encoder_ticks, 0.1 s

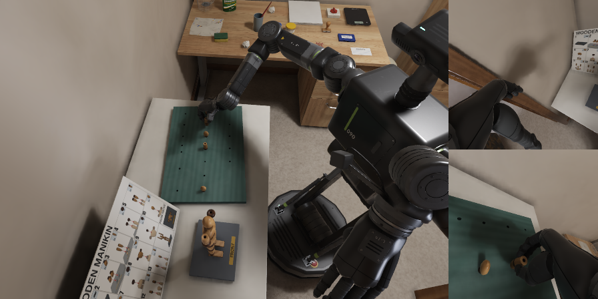R joints 64 80 -94 104 33 -67 106, 398 -524 58, 3 -5 -100, 53 -85 6, 13, tips 15 33 124, 24 59 125, 6 61 125, -10 40 58, -21 40 53. L joints 124 47 -79 99 81 -115 74, 434 263 527, 0 0 -100, -87 -50 0, 96, tips 15 12 123, 21 -106 124, 4 -106 125, -13 -107 122, -28 -104 102. Torso joints 386. Base. Camera 649 271 1050, -22 -51 -83, -91 41 -1
2772,2954,982,3236,2418,1283,3252,13,15,33,124,24,59,125,6,61,125,-10,40,58,-21,40,53,3463,2580,1148,3177,2971,737,2889,96,15,12,123,21,-106,124,4,-106,125,-13,-107,122,-28,-104,102,386,0,0,2048

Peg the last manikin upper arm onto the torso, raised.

2779,2961,988,3245,2426,1275,3242,0,16,42,121,23,55,124,6,56,123,-10,41,56,-21,41,52,3463,2580,1148,3177,2971,737,2889,96,15,12,123,21,-106,124,4,-106,125,-13,-107,122,-28,-104,102,386,0,0,2048
